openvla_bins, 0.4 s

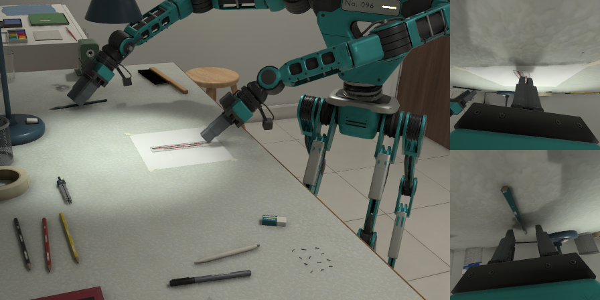R -430 -150 1639, -62 78 -8, 55 36 -76, 44. L -44 -37 1420, -76 64 13, 11 31 -94, 3. Camera 580, 4 -91 -41

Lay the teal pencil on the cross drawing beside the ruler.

128 132 130 128 128 128 119 128 130 129 128 128 128 0
